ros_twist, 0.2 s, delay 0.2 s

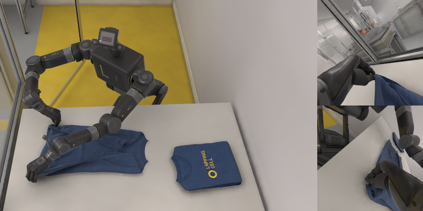R 491 -123 815, 13 11 -99, -61 79 0, 0, tips 13 49 123, 22 48 125, 3 46 125, -13 47 122, -28 48 109. L 842 73 888, 46 -11 -88, -86 19 -47, 0, tips 13 -39 125, 22 -51 126, 4 -51 126, -13 -47 122, -28 -49 109. Base. Camera 1249 968 2465, -57 -31 -76, -55 83 8

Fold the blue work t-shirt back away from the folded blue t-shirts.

right_twist: {linear: {x: -0.001, y: -0.002, z: 0.034}, angular: {x: 0.00, y: -0.03, z: -0.12}}
right_gripper: {position: 0.000}
right_thumb: {thumb_x: 0.000, thumb_y: 0.000, thumb_z: 0.000}
right_index: {index_x: 0.000, index_y: 0.000, index_z: 0.000}
right_middle: {middle_x: 0.000, middle_y: 0.000, middle_z: 0.000}
right_ring: {ring_x: 0.000, ring_y: 0.000, ring_z: 0.000}
right_little: {little_x: 0.000, little_y: 0.000, little_z: 0.000}
left_twist: {linear: {x: 0.003, y: -0.002, z: -0.018}, angular: {x: 0.00, y: 0.00, z: 0.00}}
left_gripper: {position: 0.000}
left_thumb: {thumb_x: 0.000, thumb_y: 0.000, thumb_z: 0.000}
left_index: {index_x: 0.000, index_y: 0.000, index_z: 0.000}
left_middle: {middle_x: 0.000, middle_y: 0.000, middle_z: 0.000}
left_ring: {ring_x: 0.000, ring_y: 0.000, ring_z: 0.000}
left_little: {little_x: 0.000, little_y: 0.000, little_z: 0.000}
cmd_vel: {linear: {x: 0.000, y: 0.000}, angular: {z: 0.00}}
